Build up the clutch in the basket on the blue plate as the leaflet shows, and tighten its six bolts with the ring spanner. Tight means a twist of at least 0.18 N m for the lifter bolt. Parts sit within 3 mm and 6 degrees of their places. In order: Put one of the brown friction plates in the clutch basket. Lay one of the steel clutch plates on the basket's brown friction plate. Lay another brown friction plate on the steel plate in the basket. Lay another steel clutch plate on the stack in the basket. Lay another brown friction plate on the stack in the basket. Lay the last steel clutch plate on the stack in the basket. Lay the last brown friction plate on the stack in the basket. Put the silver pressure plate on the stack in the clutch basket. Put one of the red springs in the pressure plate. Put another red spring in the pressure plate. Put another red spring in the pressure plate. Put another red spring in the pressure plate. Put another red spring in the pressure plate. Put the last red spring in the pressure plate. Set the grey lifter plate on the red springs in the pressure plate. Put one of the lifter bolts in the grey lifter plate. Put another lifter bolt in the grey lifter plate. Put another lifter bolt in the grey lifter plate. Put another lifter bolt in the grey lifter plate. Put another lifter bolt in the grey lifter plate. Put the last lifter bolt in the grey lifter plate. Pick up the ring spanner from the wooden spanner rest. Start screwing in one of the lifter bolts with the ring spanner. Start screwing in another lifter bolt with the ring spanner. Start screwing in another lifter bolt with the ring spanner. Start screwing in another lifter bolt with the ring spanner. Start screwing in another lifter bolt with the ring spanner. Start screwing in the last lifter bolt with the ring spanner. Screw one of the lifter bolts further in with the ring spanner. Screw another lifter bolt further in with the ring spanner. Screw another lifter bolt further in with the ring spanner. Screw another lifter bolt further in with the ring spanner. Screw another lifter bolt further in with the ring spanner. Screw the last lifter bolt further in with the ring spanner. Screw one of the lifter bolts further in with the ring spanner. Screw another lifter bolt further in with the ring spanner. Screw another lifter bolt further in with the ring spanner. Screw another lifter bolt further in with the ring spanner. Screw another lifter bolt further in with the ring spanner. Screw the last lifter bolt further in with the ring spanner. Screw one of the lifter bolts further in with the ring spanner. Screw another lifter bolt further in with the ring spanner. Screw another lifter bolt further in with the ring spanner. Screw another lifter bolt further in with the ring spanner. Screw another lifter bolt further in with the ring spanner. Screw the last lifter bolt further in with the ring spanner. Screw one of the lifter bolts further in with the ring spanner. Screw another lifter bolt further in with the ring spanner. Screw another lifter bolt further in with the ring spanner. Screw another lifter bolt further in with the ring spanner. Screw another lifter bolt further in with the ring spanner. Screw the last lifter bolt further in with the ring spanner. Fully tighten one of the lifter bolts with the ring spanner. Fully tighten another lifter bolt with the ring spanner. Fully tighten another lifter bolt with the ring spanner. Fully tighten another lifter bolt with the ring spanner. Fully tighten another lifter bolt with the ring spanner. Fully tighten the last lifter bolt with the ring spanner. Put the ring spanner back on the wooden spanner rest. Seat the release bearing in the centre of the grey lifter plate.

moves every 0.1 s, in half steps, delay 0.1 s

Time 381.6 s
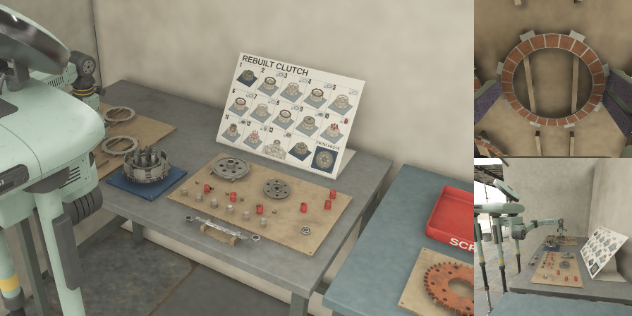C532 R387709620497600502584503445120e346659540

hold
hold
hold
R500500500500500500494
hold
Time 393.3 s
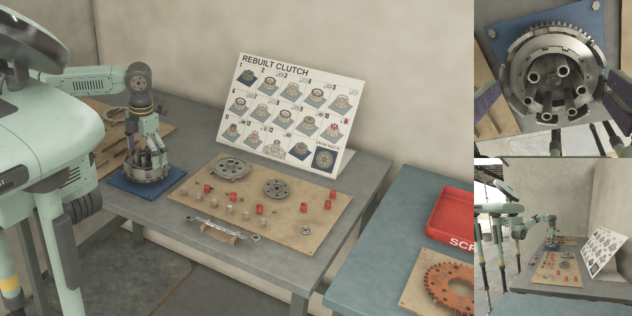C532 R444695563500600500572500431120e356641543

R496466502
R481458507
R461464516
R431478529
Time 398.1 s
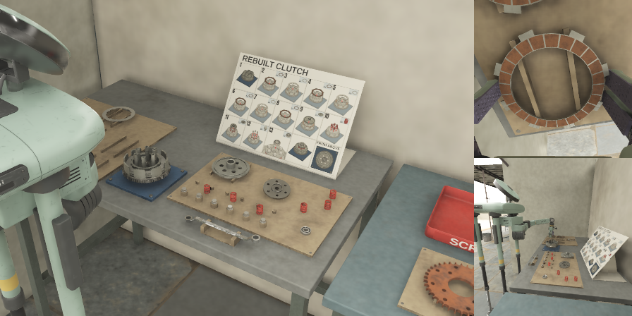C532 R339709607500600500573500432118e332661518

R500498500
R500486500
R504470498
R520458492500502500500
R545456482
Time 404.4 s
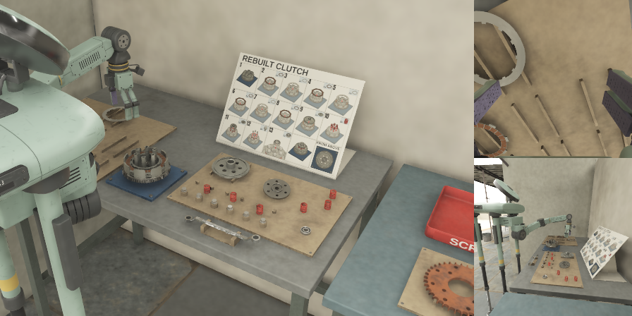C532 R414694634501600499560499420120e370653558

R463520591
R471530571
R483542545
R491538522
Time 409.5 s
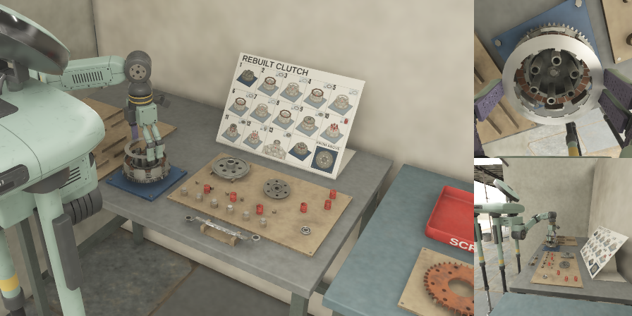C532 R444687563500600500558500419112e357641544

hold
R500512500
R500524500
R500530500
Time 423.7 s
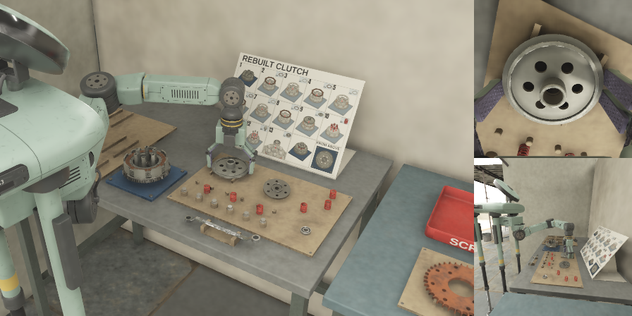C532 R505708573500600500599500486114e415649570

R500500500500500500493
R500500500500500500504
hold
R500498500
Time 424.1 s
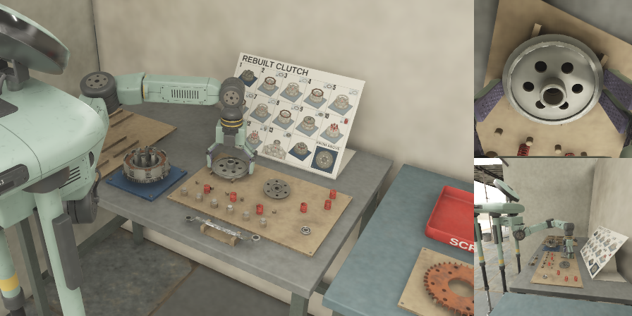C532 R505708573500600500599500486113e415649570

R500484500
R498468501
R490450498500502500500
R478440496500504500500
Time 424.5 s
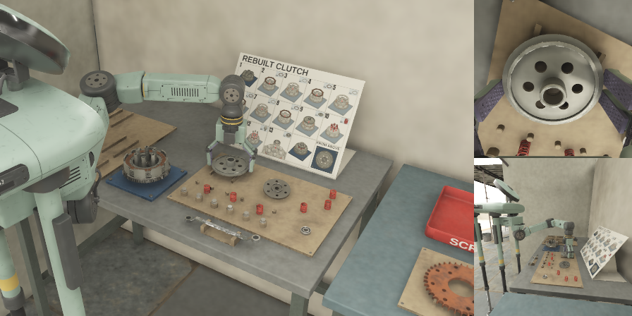C532 R505705573500600500599500486113e415648570

R448444491500510500500
R421452487500516500500
R404458484498520501500
R399458482498522501500
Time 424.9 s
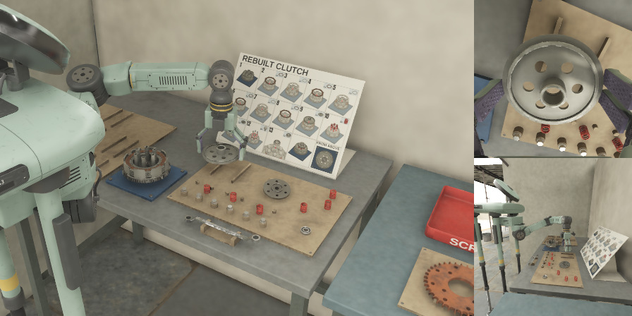C532 R496694571501600501598500479113e406643567

R397464483499522503500e408502478
R394470482499520503500
R392480482499516503500
R389490481498514501500
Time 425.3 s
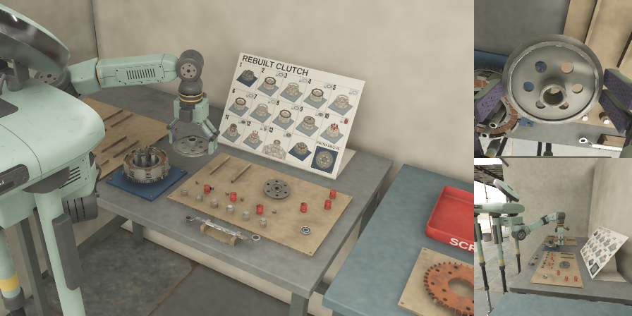C532 R475687568500600501594500465113e386643563

R397498483498512501500
R402500485498512501500e412514451
R418500486499510503500e427494445
R437502487499508503500e442494453
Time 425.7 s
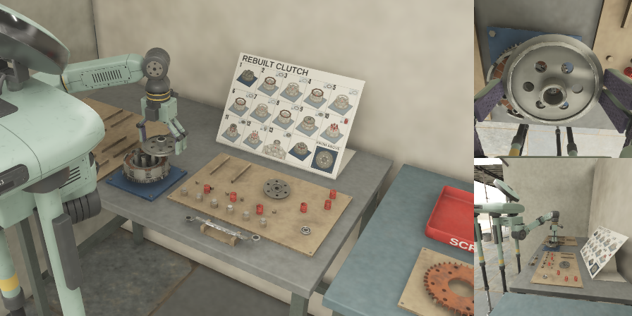C532 R454686564501600500590500456113e366646554

R462508492e466500473
R481512498e481508489
R494508501500500500500
hold
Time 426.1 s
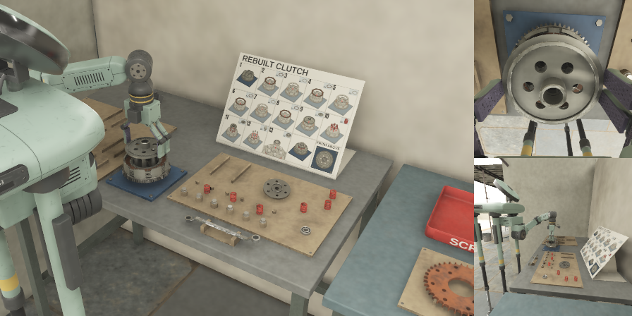C532 R444687562500600500588500453113e358646547

hold
hold
R500506500
R499512498
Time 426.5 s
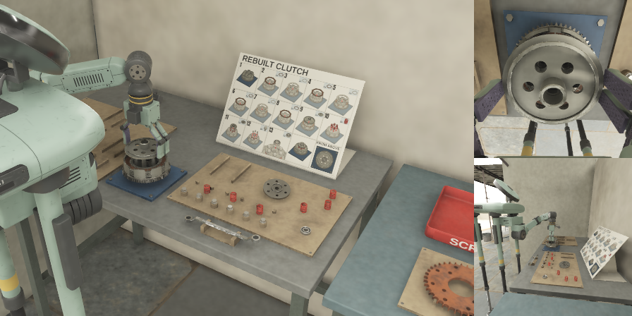C532 R444687563500600500588500453113e358647547

R499516498
R500514500
R500514500
R500514500
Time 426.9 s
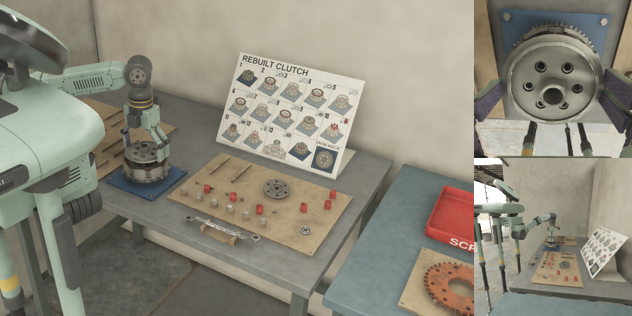C532 R444690562500600500588500453113e357648547

R500514500
R500514500
R500514500
R500512500500500500510
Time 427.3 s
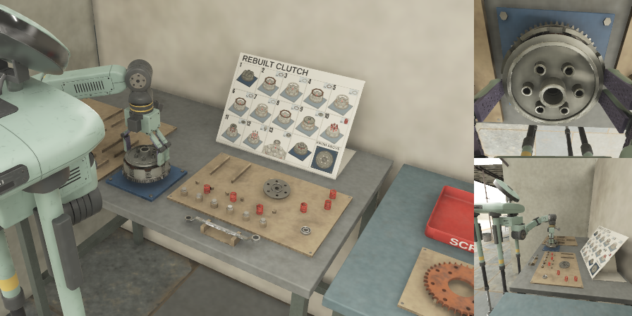C532 R444694562500600500588500453113e357649548

hold
hold
R500500500
hold
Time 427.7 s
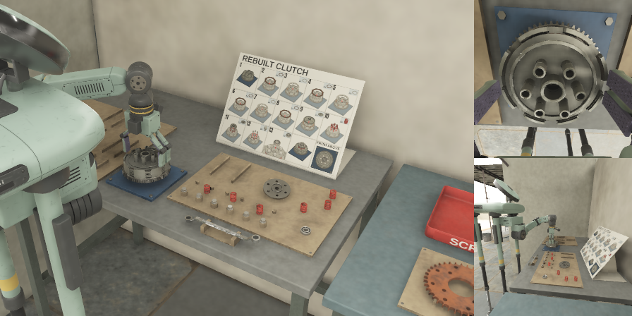C532 R444695562500600500588500453120e357650548

hold
R500486500
R502468499500500500460
R509446495500498500460
R520438492500492500460
R543452483500482500460
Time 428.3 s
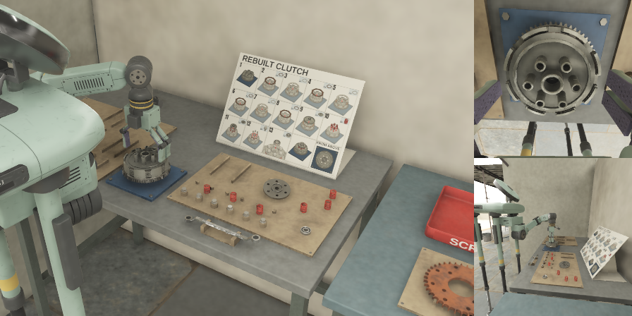C532 R445689562500600500589500454117e358647547

R563474474500472500460
R578492469500466500460e564454523
R582498467500462500460e574478539
R580504468499462498460e577496544
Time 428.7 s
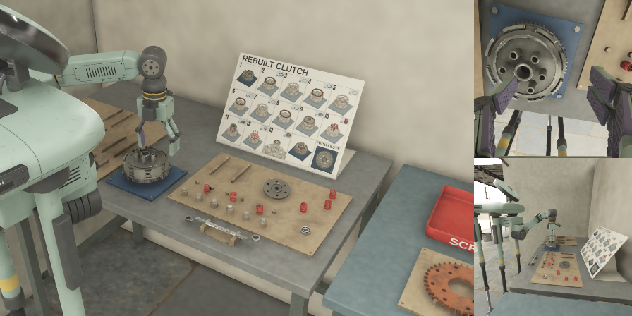C532 R456682557500600501595501470084e368637550

R576508468499462498460e574506543
R569514471499462498463e568510537
R561518475500462500500e565516534
R558522477500462500500e562514529
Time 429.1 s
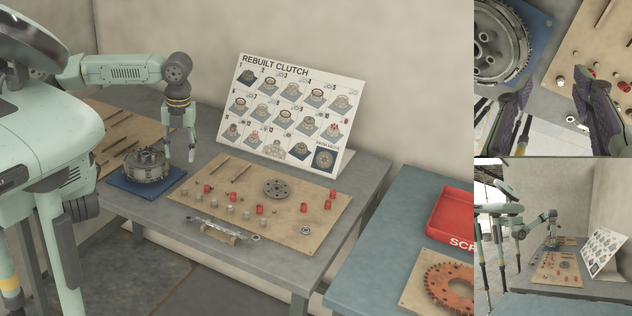C532 R472683551500600500600500497047e383636559

R555526476500462500500e562520529
R554528479499462498500e556512521
R551530481499464498500e549504513
R539538484501472497500e537516515
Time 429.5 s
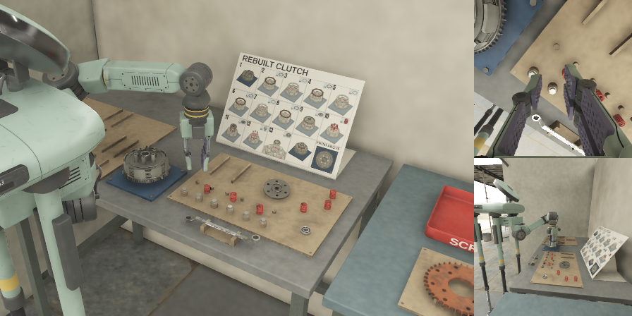C532 R484689546499600500597501523028e396640564

R523544488502484499500e529538521
R509538495500492500500e515538517
R504524498
R500510500
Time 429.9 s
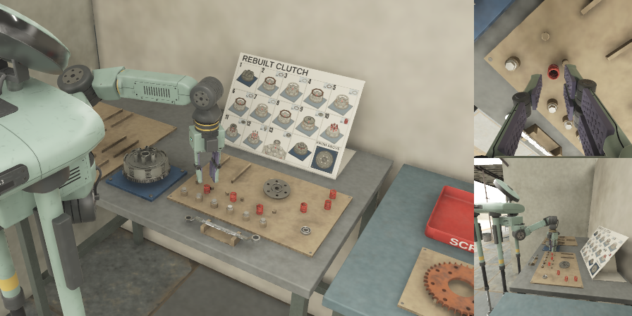C532 R489697544499600500593501538028e403645568

hold
hold
R500500500
R500502500
R500510500
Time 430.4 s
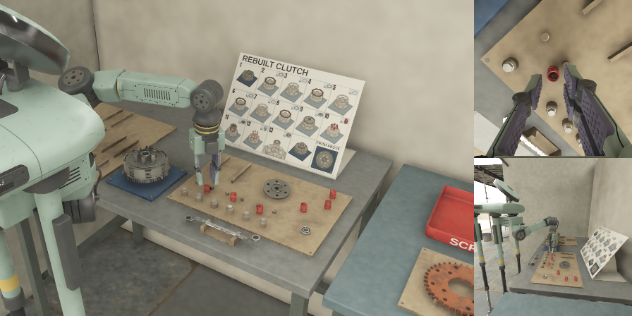C532 R489698544500600500593500537028e403645568

R500520500
R500522500
R500518500500500500484
R500510500
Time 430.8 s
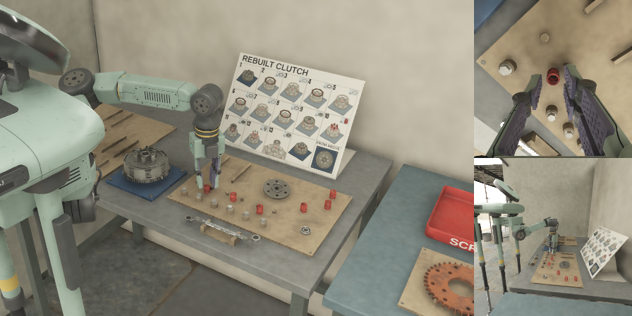C532 R489701544500600500593500537028e403647568

hold
hold
hold
hold
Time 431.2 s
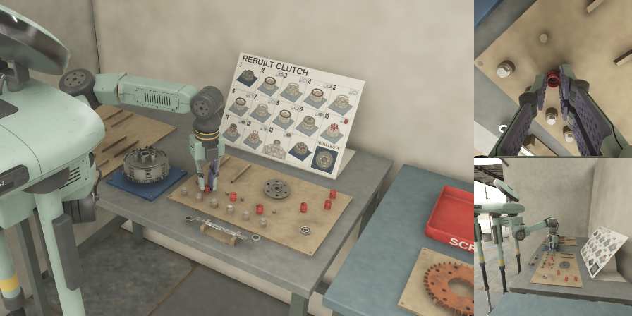C532 R489702544500600500593500537017e403647568

R500500500500500500495
hold
R500498500
R500484500
R499464503
R492442506500496500500
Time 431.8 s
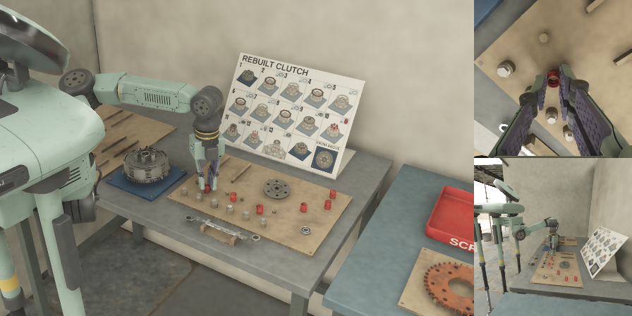C532 R489701544500600500593500537016e403647568

R480430510500488500500
R456436523500472500500
R432450537500456500500e425482476
R413458549500446500500
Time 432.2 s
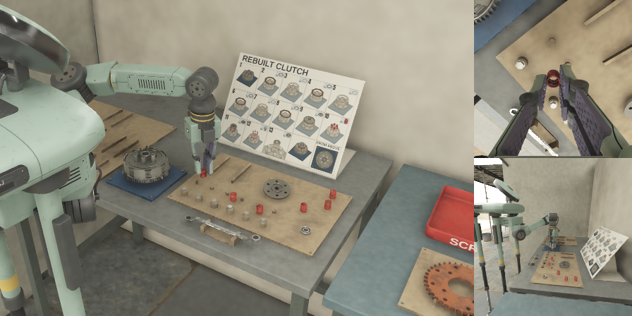C532 R485689546500600500589500546016e398641565

R407460555498440501500
R404464554498440501500
R406470553501444502500
R409480551501454502500e425502455
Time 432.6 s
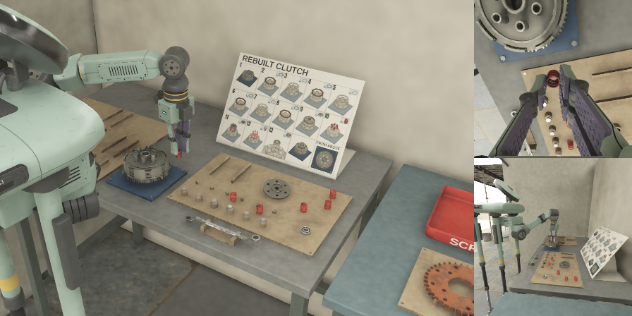C532 R466680557501600500563500578016e377638557

R415490548501462502500
R431500540499472503500
R446502530499480503500
R467506519500488500500
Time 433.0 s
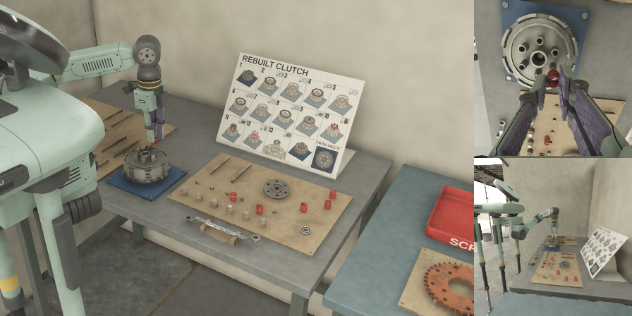C532 R449678567500600500539500592016e363639548

R485512510500494500500
R496510505
hold
R500500500
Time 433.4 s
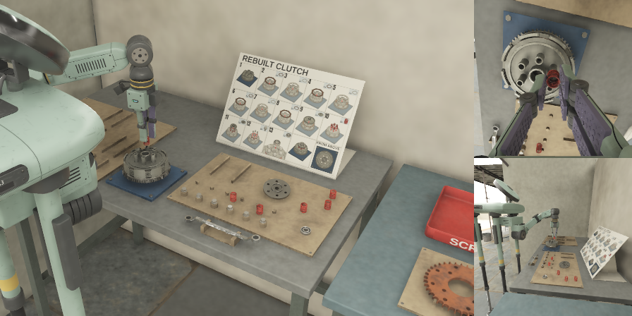C532 R444679569500600499533501594016e360640546

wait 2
R502508499
R502518499
R502526499
R500528500
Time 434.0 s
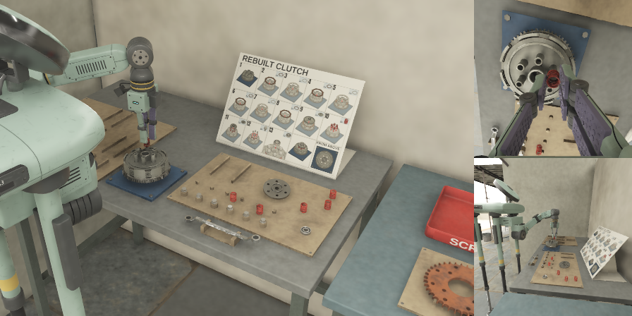C532 R445682569500600499533501594016e360641546

R500528500
R500522500
R500512500
hold
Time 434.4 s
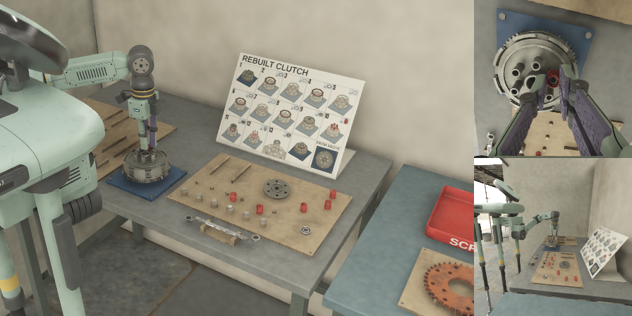C532 R445686569500600499533501594016e359643547

hold
R500500500502500499510
R500500500500500500507
hold
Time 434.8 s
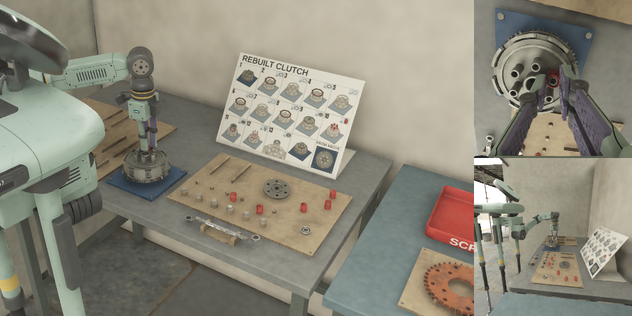C532 R445687569500600500533500594018e359643546

hold
R500498500
R500486500
R504476498502500499505e505494502
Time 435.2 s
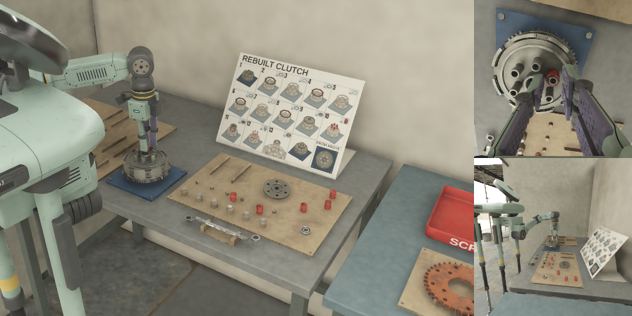C532 R445687569500600499533501594023e359643547

R518476491502502499500
R537482481500506500500
R562492468498512501500
R581498456500514500500
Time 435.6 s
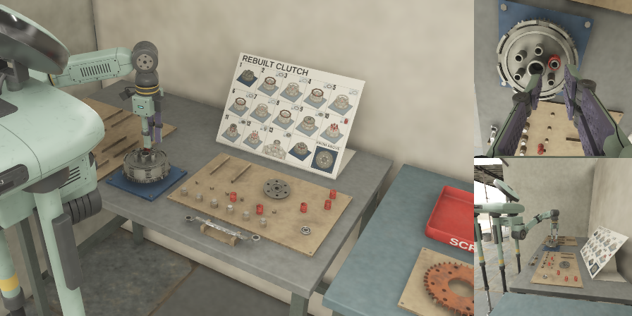C532 R452682566500600500537500593028e365639550

R592506451500518500500e576482539
R595510449500520500500e585486542
R598514450499522498500e590488539
R597516448499522498500e592488534
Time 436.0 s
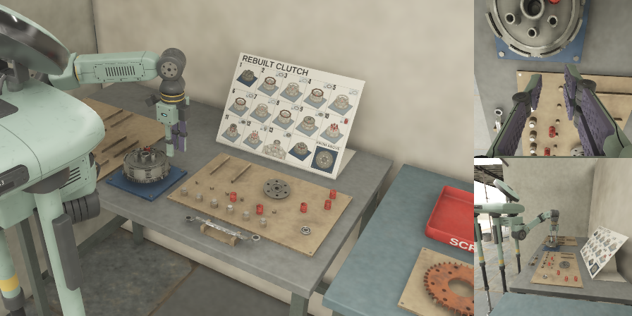C532 R469683557499600500548500588028e377636556

R593518450499522498500e593492528
R595520449500522500500e601500529
R594518452501522497500e608526535
R594518452501522497500e609532529
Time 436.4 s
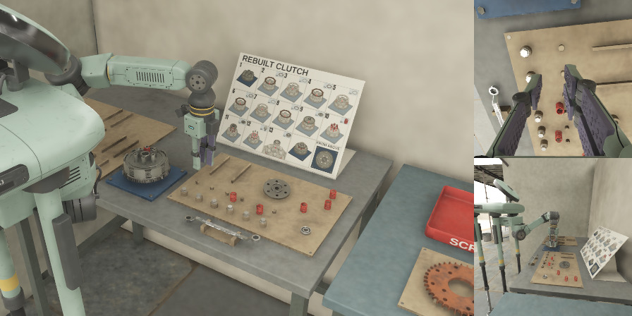C532 R491688545499600500563500578028e403636564

R588520452499522498500e603522517
R577522458500518500500e588508504
R553530473499512498500
R530538484501508497500
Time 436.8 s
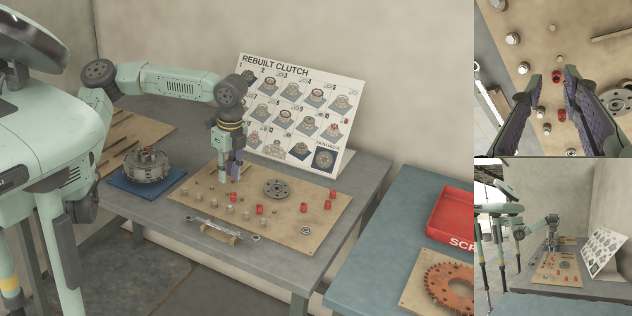C532 R505691537499600500572501570028e419639566

R512536494
R504524498
R500512500
hold
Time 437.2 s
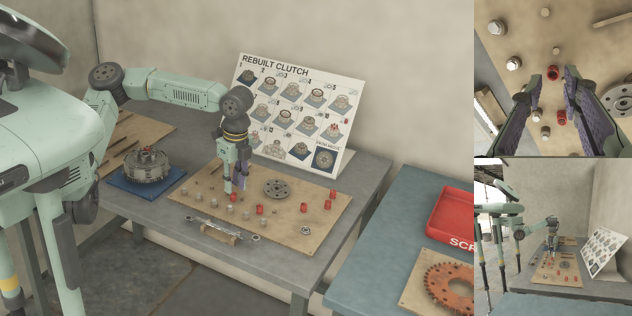C532 R508698535500600500573500568028e424641567

hold
hold
R500510500
R500520500
R500522500
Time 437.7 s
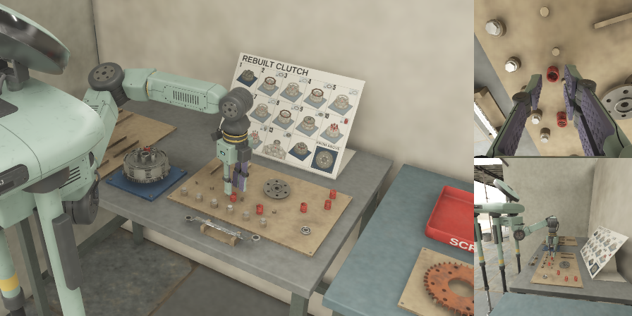C532 R508700536500600500573500568028e423642567

R500518500
hold
hold
hold
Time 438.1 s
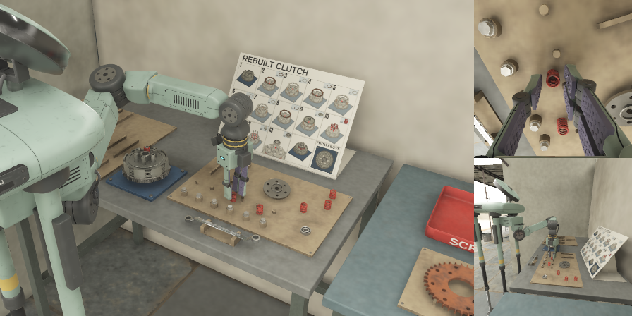C532 R508702535500600500573500568028e424643567

R501500502500500500484
hold
hold
hold
hold
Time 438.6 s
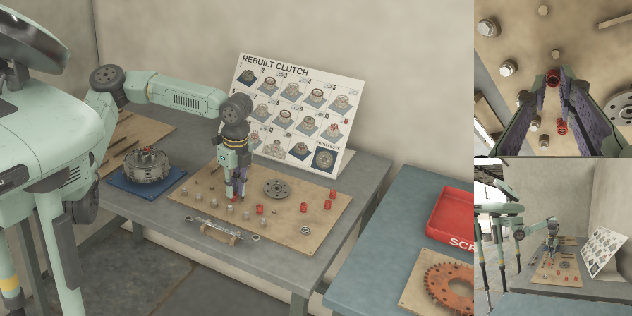C532 R508702536500600500573500568017e424643568

hold
R500500500500500500495
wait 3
R500492500
R500476500
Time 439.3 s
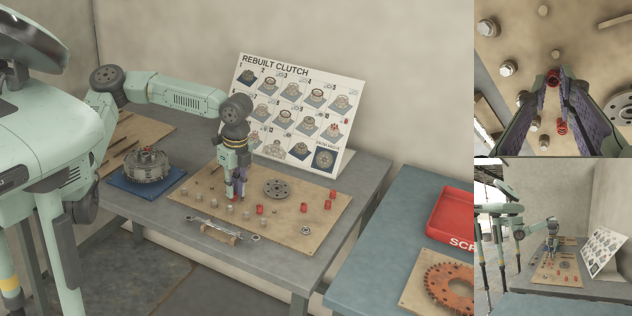C532 R508702536500600500573500568017e424643568

R495454503
R485434506
R464434518500498500500e463482494
R438446532498496501500
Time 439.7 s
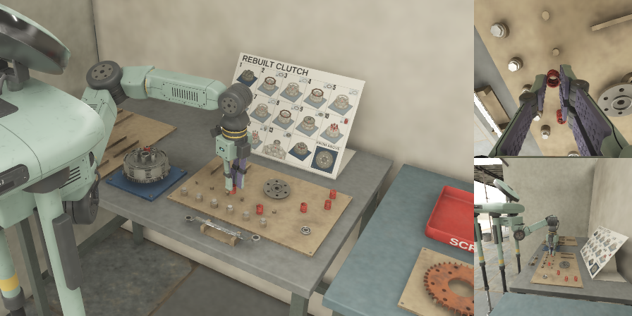C532 R507694536500600500573500568017e422639566

R416464546498496501500
R407470550501496502500
R402472550501496502500
R400472551499496503500e401514486
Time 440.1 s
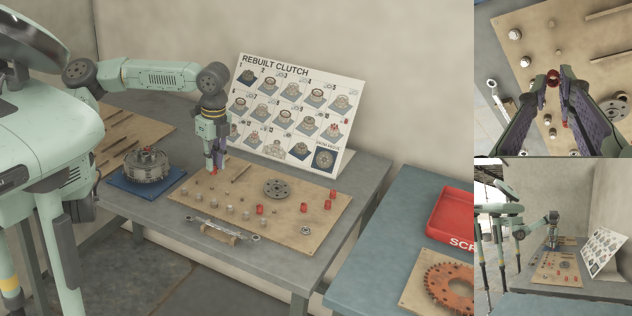C532 R492685544501600500571499570017e404638565

R402474550499494503500e406520483
R401476553e408520478
R401480553501496502500e410516470
R405488551e409496455
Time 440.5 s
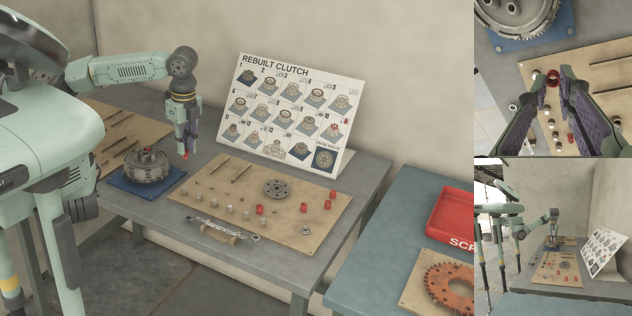C532 R471679555500600500569500572017e384642562

R416496543500496500500e423494454
R432500535
R452504525
R472510516
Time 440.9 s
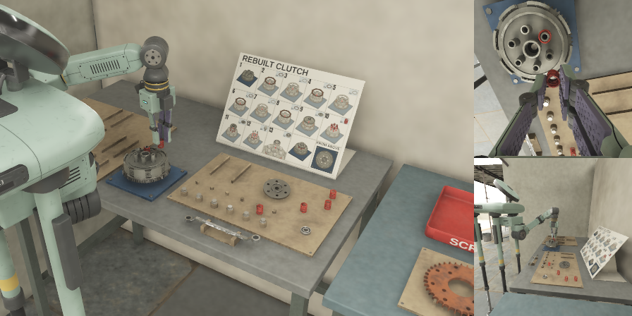C532 R454678564501600500567500574017e368643553

R488512506
hold
hold
hold
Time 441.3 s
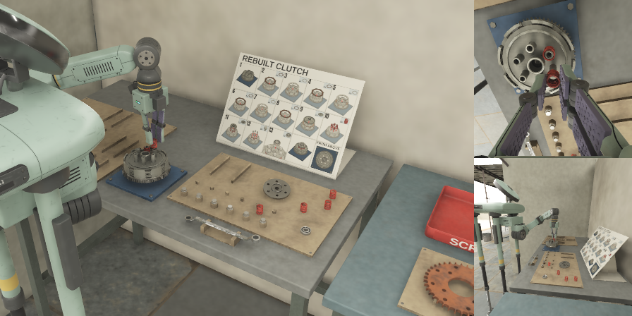C532 R450679566500600500567500574017e365645552

R502508499
R502518499
R502526499
R500528500
